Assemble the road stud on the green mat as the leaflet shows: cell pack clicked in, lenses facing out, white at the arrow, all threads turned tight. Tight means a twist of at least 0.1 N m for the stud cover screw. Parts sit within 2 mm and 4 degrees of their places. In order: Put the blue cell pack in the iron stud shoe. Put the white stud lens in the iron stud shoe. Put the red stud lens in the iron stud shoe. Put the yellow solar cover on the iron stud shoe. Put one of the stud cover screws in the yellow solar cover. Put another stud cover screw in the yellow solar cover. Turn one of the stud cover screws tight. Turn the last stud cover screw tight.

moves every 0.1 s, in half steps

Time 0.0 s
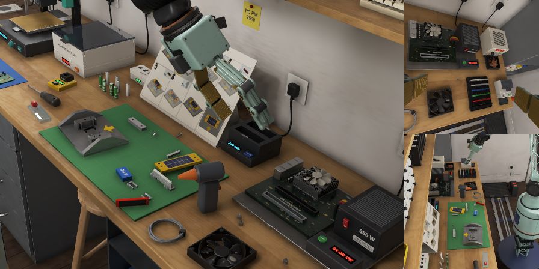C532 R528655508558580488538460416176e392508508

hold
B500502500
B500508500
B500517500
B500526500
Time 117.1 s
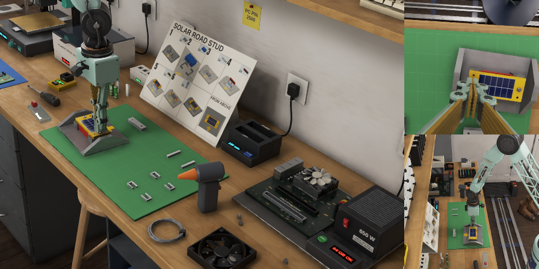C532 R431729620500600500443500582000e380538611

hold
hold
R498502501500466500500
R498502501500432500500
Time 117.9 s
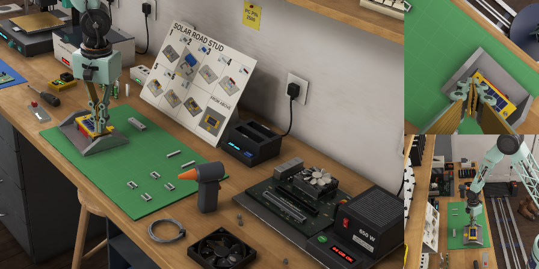C532 R431729621500600500404500526000e380538612

R500504500500424500500
R500506500500454500500
R500508500500482500500
R500508500
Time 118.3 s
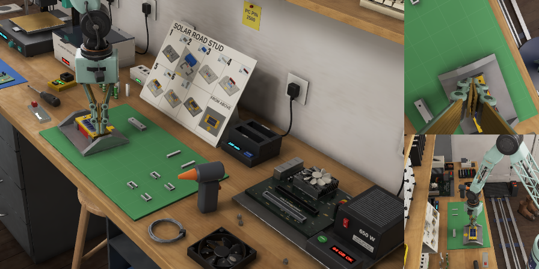C532 R431730621500600500400500491000e381539612

R500508500
R500516500
R500522500
R500530500
R500536500500504500500
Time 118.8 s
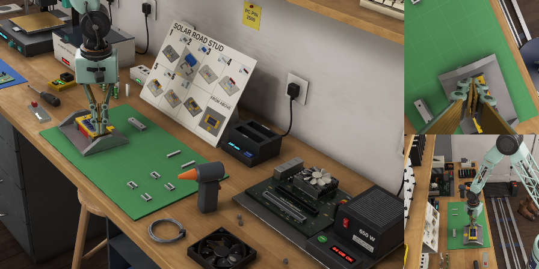C532 R431730621500600500401500490000e381539612

R500538500500514500500
R500540500500530500500
R500542500501554502500
R500542500501574502500
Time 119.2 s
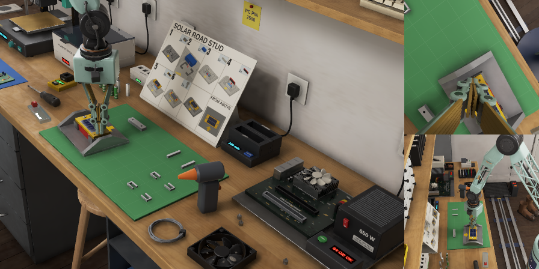C532 R431730621501600500401501510000e381539612

R499542498501586502500
R497542499500590500500
R497542499500590500500
R497540499500584500500
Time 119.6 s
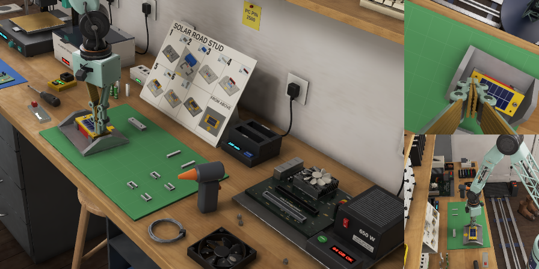C532 R431730621501600500419501559000e381539612

R498530501499556503500
R498518501
R497504502
R494490499500502500510
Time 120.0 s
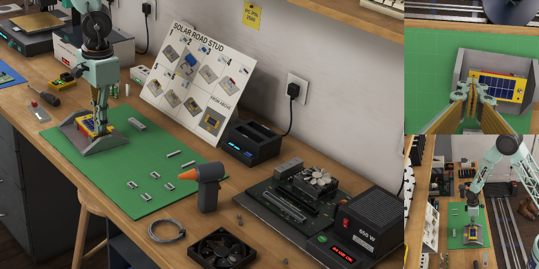C532 R431730620499600500442500581000e381539612

R482486490500502500509
R474486481
R478494483
hold
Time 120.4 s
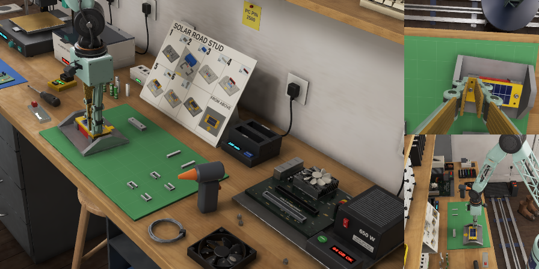C532 R427727618500600500442500582015e378536610

hold
hold
R500500500500500500500
hold
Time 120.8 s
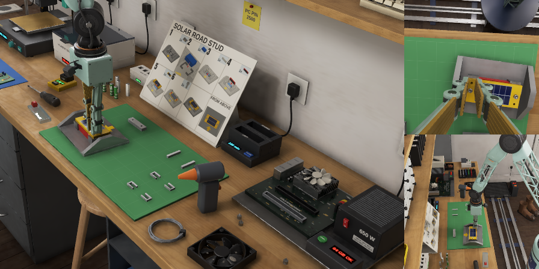C532 R427727618500600500442500582015e378536610

hold
R498474501500500500525
R496446500
R489422497
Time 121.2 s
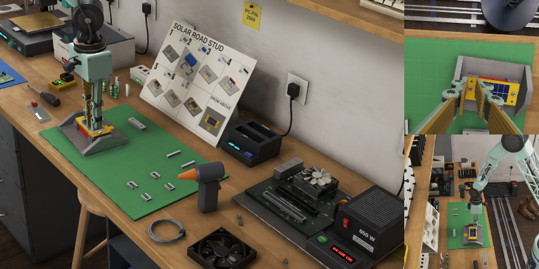C532 R426722618500600500442500582024e373533609

R483422496
R483430496
R486442497
R494470499
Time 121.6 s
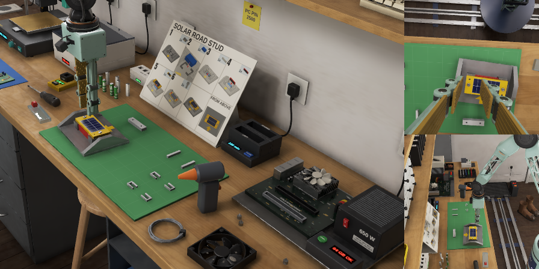C532 R424709617501600500442500582040e359524607

R497490499
hold
hold
hold
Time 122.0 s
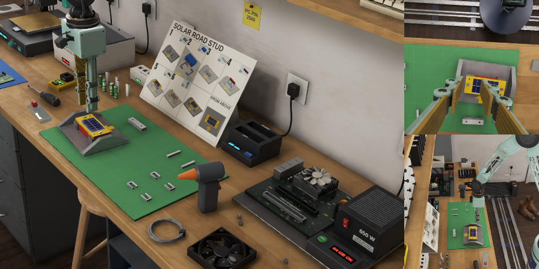C532 R423706617500600500442500582040e358523606

hold
hold
hold
hold
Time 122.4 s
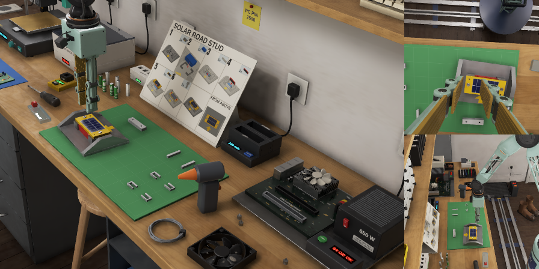C532 R423706617500600500442500582040e358524606

hold
hold
hold
hold
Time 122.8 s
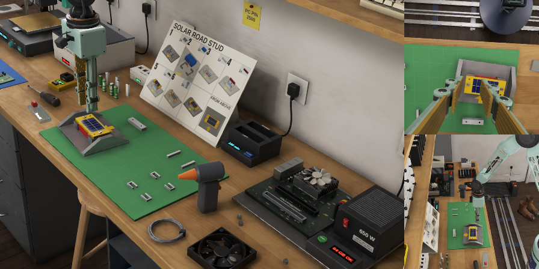C532 R423706617500600500442500582040e358524606

done
